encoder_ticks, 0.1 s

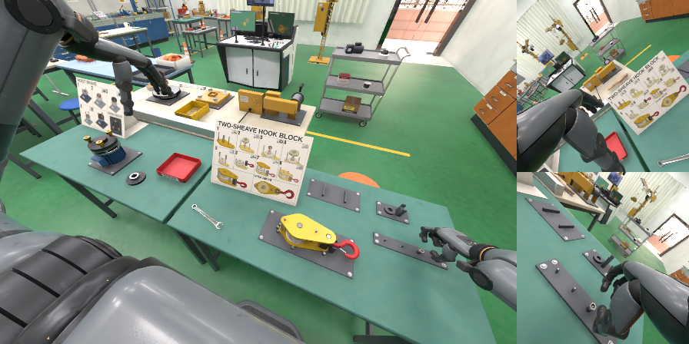R joints 10 81 -39 103 61 -24 19, 546 -415 834, 5 3 -100, 97 25 6, 12, tips 17 26 107, 26 66 109, 6 44 75, -13 40 66. L joints -16 79 59 124 91 -97 22, 405 451 1246, 0 0 -100, -100 0 0, 96, tips 17 13 122, 29 -106 123, 6 -107 125, -18 -107 121. Torso joints 683. Base. Camera 123 32 1438, 63 27 -73, 40 -92 0
2164,2969,1600,3217,2741,1770,2261,12,17,26,107,26,66,109,6,44,75,-13,40,66,1862,2950,2716,3462,3082,946,2301,96,17,13,122,29,-106,123,6,-107,125,-18,-107,121,683,0,0,2048

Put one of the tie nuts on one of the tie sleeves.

2161,2941,1591,3196,2720,1779,2259,12,17,26,107,26,67,109,6,44,75,-13,40,67,1862,2950,2716,3462,3083,946,2301,96,17,13,122,29,-106,123,6,-107,125,-18,-107,121,683,0,0,2048
